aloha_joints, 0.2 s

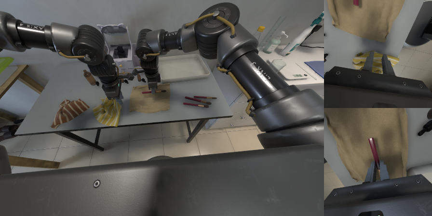R joints 100 -7 -116 70 -68 18 75, 562 9 55, 0 0 -100, 100 5 0, 12. L joints 109 24 -115 114 -68 9 88, 477 181 98, 1 1 -100, -100 -1 -1, 24. Torso joints 626. Base. Head -5 58. Camera 119 -5 557, 53 -5 -85, -9 -100 0
[1.905, 0.426, -2.007, 1.995, -1.187, 0.153, 1.540, 0.21, 1.743, -0.128, -2.025, 1.217, -1.180, 0.321, 1.315, 0.11, 0.626, 0.000, 0.000, 0.000, -0.089, 1.011]

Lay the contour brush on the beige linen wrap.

[1.904, 0.426, -2.007, 1.994, -1.187, 0.153, 1.540, 0.21, 1.708, -0.216, -2.044, 1.076, -1.186, 0.351, 1.317, 0.07, 0.626, 0.000, 0.000, 0.000, -0.090, 1.010]
